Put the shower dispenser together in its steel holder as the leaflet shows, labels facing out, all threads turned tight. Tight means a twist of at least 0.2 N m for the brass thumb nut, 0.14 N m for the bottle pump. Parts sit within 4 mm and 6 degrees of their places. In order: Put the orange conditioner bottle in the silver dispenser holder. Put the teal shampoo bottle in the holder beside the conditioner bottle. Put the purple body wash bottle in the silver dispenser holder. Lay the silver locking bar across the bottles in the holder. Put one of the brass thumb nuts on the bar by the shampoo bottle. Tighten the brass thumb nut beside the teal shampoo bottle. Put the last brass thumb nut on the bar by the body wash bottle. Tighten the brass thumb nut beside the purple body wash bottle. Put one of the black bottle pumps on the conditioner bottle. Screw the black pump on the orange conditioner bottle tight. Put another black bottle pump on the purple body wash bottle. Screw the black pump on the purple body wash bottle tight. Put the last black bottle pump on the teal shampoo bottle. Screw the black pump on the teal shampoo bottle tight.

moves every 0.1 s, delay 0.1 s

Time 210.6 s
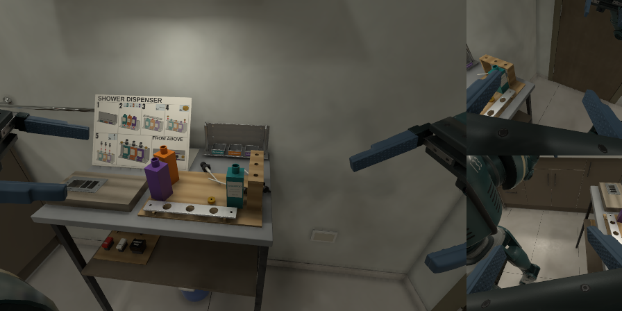C531 R539541292411544494485483597110e617571251 L448540310590532531527517405110e383583253 E522531

hold
R500497500 L500497500
R500490500e500490500 L500490500e500490501
R500483500e500482500 L500483500e500482499
R500480500e500480499 L500480500e500480499
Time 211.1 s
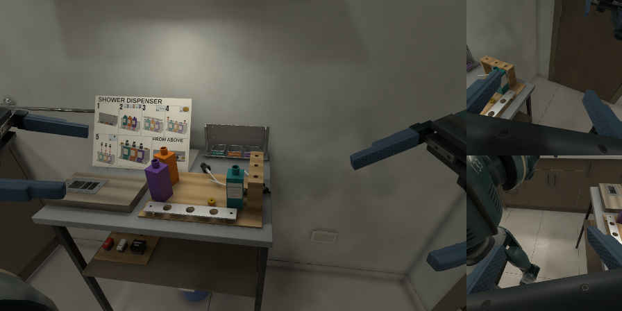C531 R539540292411544494485483597110e617571251 L448539310590532531526517405110e382584253 E522531

R500483500e500482499 L500483500e501482499
R500489500e500488499 L500489500e501489499
hold
hold
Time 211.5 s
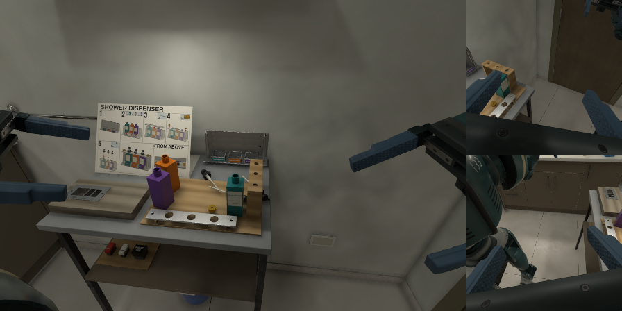C531 R539541292411544494485483597110e617571251 L448540310589532531527517405110e383584253 E522531

hold
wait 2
R500500501
R500502502498501499500
R499506504495503497500
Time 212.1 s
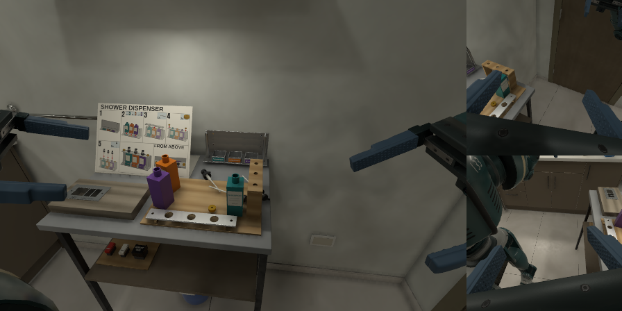C531 R539541292411544494485483597110e617571251 L448540310590532531527517405110e383583253 E522531

R499509506492506495500e499499502
R499513509490509493500e498498504
R500517512487511491500e498496505
R501521514484514489500e498496505
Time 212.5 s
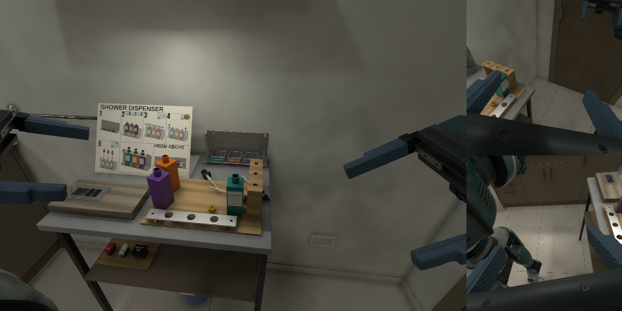C531 R539545294414550496493494600110e617570252 L448540310590532531527517405110e383583253 E522531

R502523515483517487500e498495506
R503525516482520486500e498494506
R505527518481523485500e498494506
R507529519481526485500e497493507
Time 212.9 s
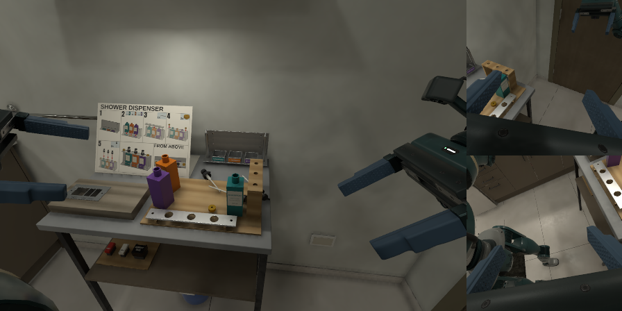C531 R539555301424566502519519596110e616568255 L448540310589532531527517405110e383583253 E522531

R509530520481530484500e497491508
R512529520482532484500e497491508
R515527519484534484500e496493508
R518525519487536484500
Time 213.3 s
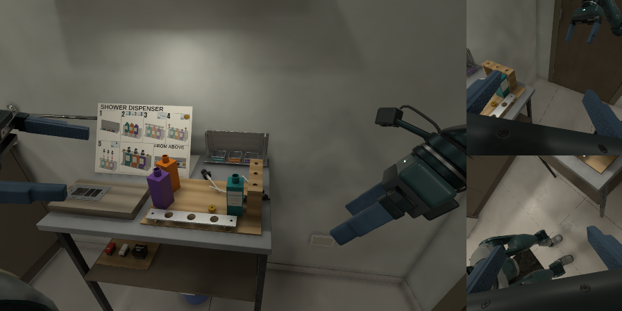C531 R543568309445583509562533571110e614565258 L448540310589532531527517405110e383583253 E522531

R520523519490537484500
R521521518493538485500
R522518517496538486500
R523514516498536487500
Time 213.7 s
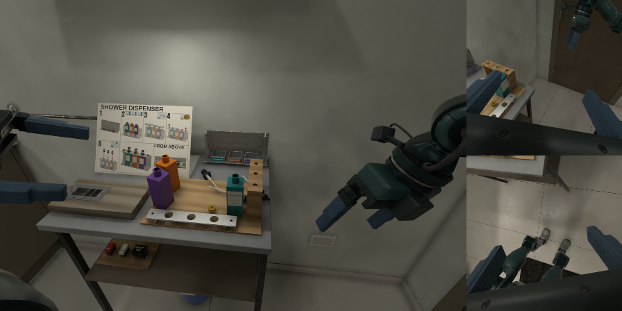C531 R552578318474595518595522521110e613561261 L448540310589532531527517405110e383583253 E522531

R522510514501534489500
R521508513503532490500
R520506511505529490500e498492504
R518503510506526492500e498492504
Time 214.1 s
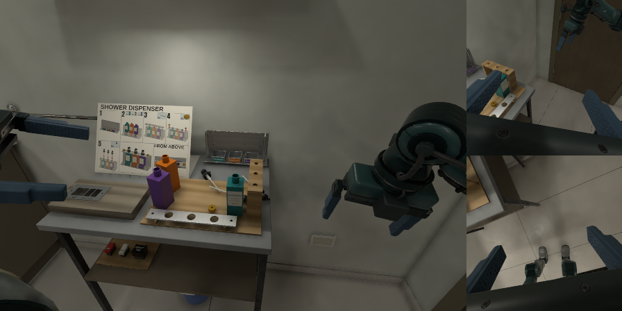C531 R561583324503597524595505470110e611558263 L448540310589532531527517405110e383583253 E522531

R515501508506522493500e499493503
R513501506506518494500
R510500505505514496500
R507500504504510497500
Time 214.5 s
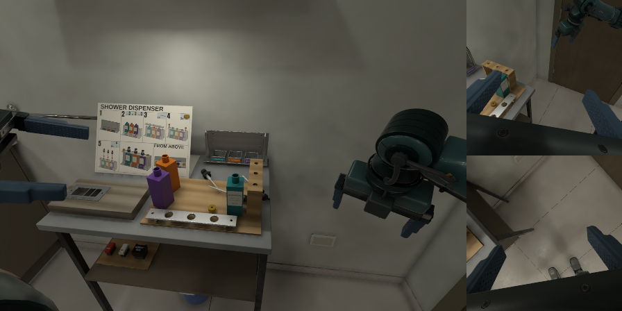C531 R568584328523593529579500439110e611555265 L448539310590532531527517405110e383583253 E522531

R505500502502505498500
hold
hold
R500499500500500500500
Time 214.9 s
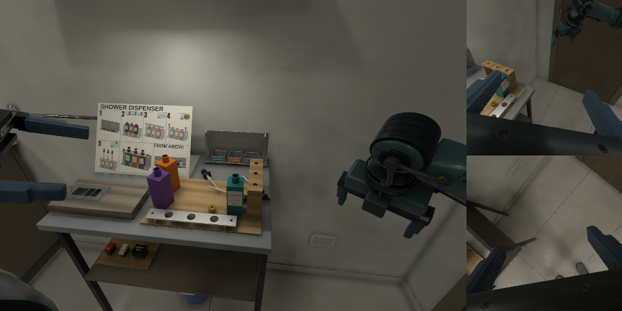C531 R570584329528591530573500432110e610555265 L448539310590532531527517405110e383583253 E522531

hold
hold
hold
B501501502
B506504510
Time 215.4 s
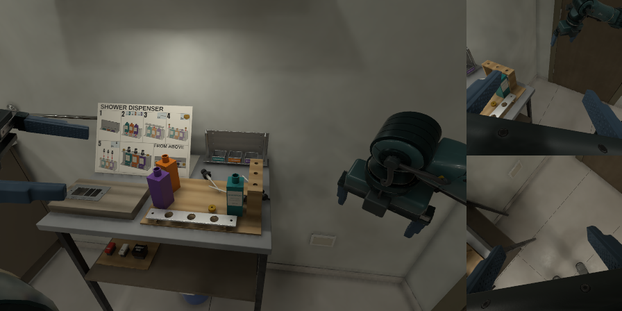C531 R570584329528591530573500432110e610555265 L448539310590532531527517405110e383583253 E522531

B514508521
B522513534
B528518545
R499501501 B534523554
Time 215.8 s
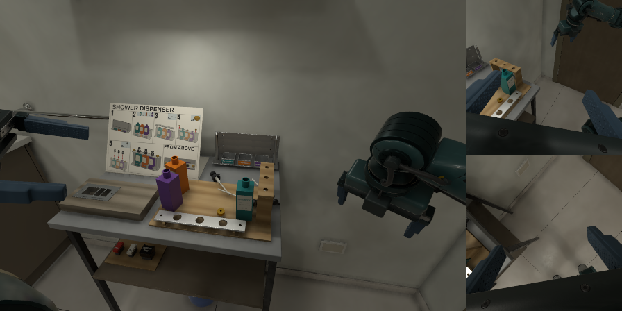C531 R570584329528591530573500432110e610555266 L448539310589532531527517405110e382583253 E522531

B538526562
B542529569
B545531573
B547532576
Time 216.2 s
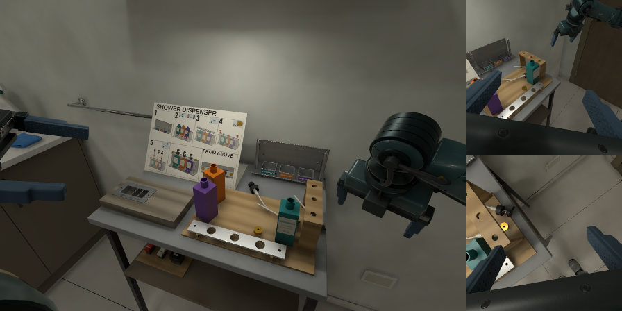C531 R570584329528591530573500432110e610555265 L448539310589532531527517405110e382583253 E522531

B547532577
B546532577
B544531574
B542529568
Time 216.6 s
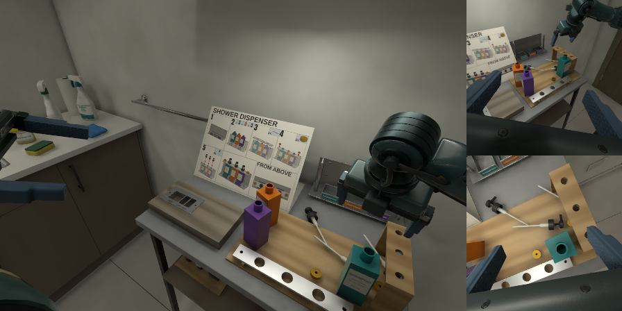C531 R570584329528591530573500432110e610555265 L448539310589532531527517405110e382583253 E522531

B538526561
B533522554
B527517545
B521513534
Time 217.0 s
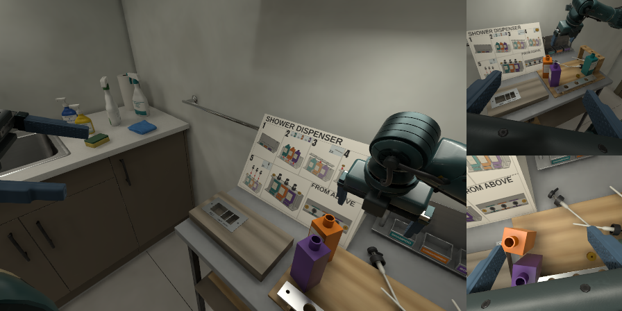C531 R570584329528591530573499432110e610555265 L448540310590532531527517405110e383583253 E522531

B514509522
B506504510
hold
hold
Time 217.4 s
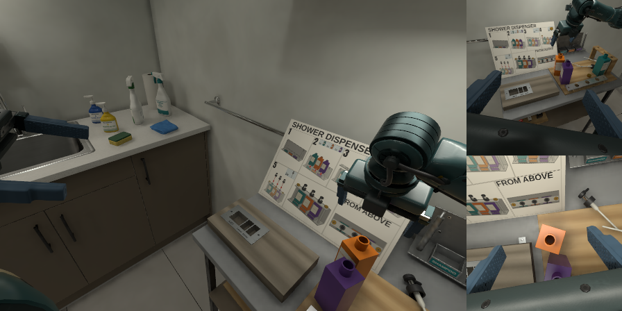C531 R570584329528591530573499432110e610555265 L448540310590532531527517405110e383583252 E522531

hold
hold
hold
L500500500
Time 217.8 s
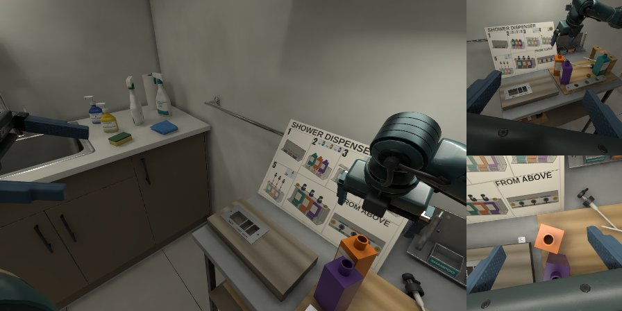C531 R570584329528591530573500432110e610555265 L448540310590532531527517405110e383583253 E522531

hold
hold
E495501
E477505
E447511
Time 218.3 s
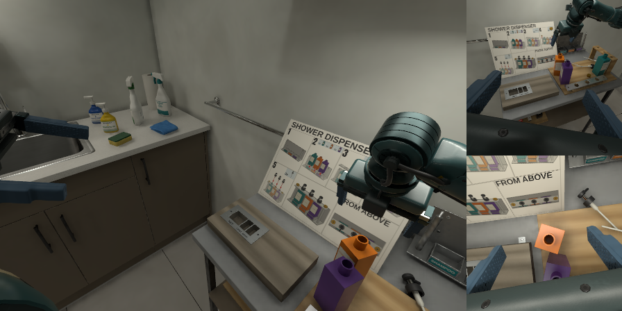C531 R570584329528591530574500432110e610555266 L448540310589532531527517405110e383583253 E522531

E413518
E383524
E364529
E357530
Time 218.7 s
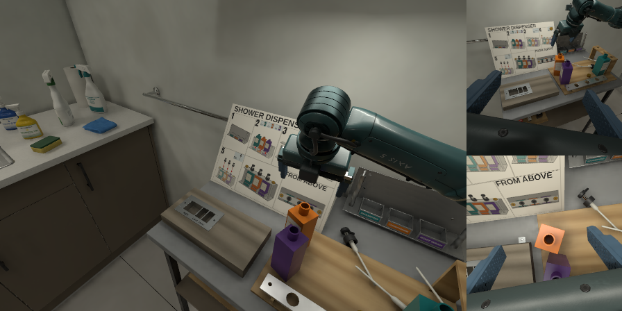C535 R535582345517591537591500458110e592553297 L425538290576532557555517418110e380582215 E504535

E364529
E383525
E413518
hold
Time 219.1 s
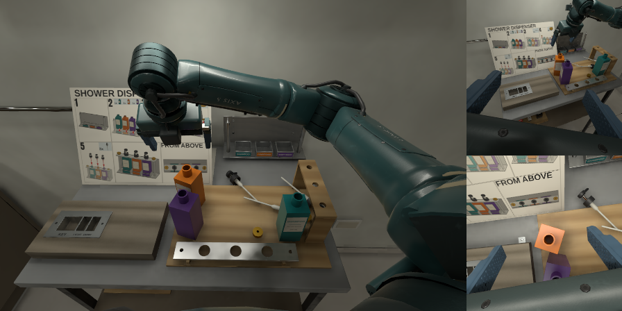C542 R463579345494591540599500516110e537550337 L402535238531532589591517462110e406579151 E470542

hold
hold
hold
hold
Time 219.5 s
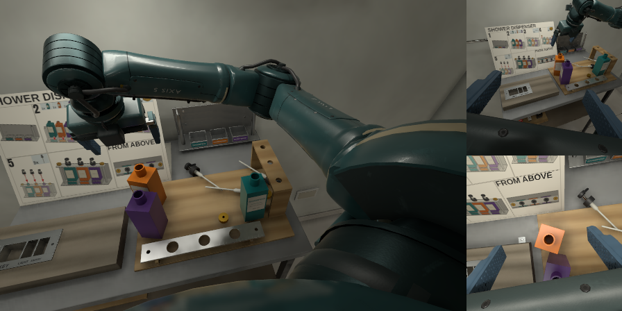C544 R443578337487591539595500533110e518549342 L402534221515532593596517478110e421578136 E460544

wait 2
R500502500500500500493
R500505500500500500477e502496501
R501508499e504495502
R501510499500499500472e505497502
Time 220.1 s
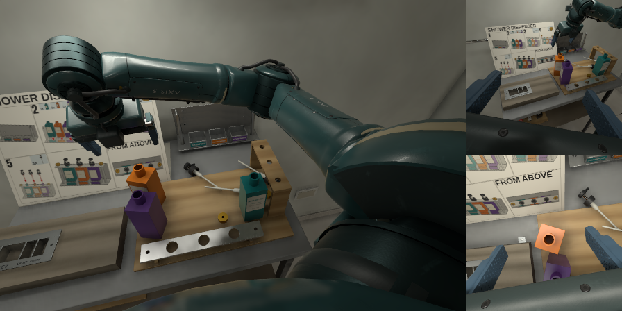C544 R443580337487591539594500533101e518549342 L402534221515532593596517479110e421578136 E460544

R501511499e503499501
R501510499500500500475e503498501
R501511499500500500500e504502501
R501511499500499500486e504502501
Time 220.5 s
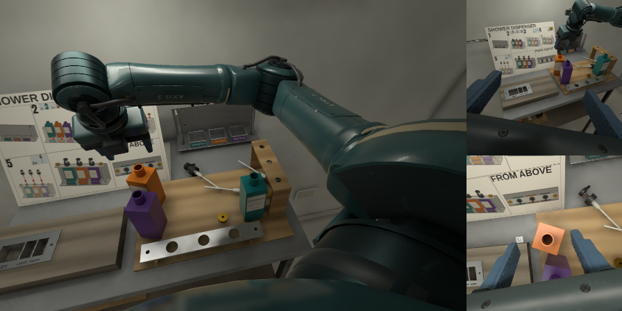C544 R443584336487591539594500533065e519548343 L402534221515532593596517479110e421578136 E460544

R501509499e502505500
R501506500e502504500
hold
R500501500
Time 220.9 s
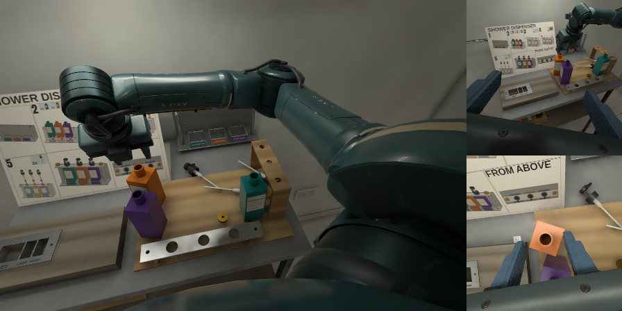C544 R444588336486591539594500534051e520550343 L402534221515532593596517479110e421578136 E460544

hold
hold
R500510500499500500497
R500521501499500500492
R500523503
